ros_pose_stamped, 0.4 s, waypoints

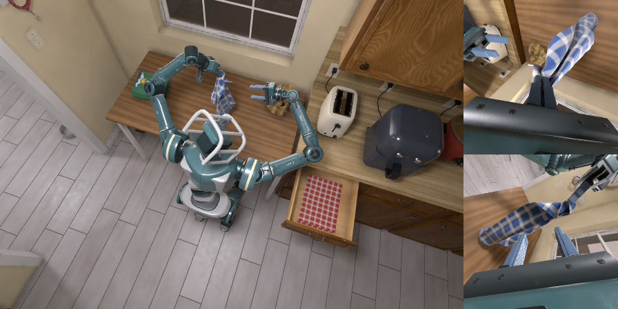R 420 -77 1241, -4 96 -26, 16 26 95, 53. L 409 104 1306, 39 -45 -80, 20 89 -40, 3. Base. Camera -411 -260 2278, 40 14 -91, 36 -93 2
right_pose: {position: {x: 0.4200, y: -0.0772, z: 1.2412}, orientation: {x: -0.052, y: -0.792, z: -0.605, w: 0.062}}
right_gripper: {position: 0.0529}
left_pose: {position: {x: 0.4086, y: 0.1036, z: 1.3063}, orientation: {x: 0.055, y: 0.947, z: -0.226, w: 0.220}}
left_gripper: {position: 0.0027}
base: {forward: 0.0000, left: 0.0000, turn_left: 0.000}

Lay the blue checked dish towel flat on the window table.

right_pose: {position: {x: 0.4252, y: -0.0695, z: 1.2463}, orientation: {x: -0.289, y: -0.738, z: -0.549, w: 0.266}}
left_pose: {position: {x: 0.4086, y: 0.1037, z: 1.3062}, orientation: {x: 0.055, y: 0.947, z: -0.226, w: 0.220}}
left_gripper: {position: 0.0055}
base: {forward: 0.0001, left: -0.0001, turn_left: 0.000}
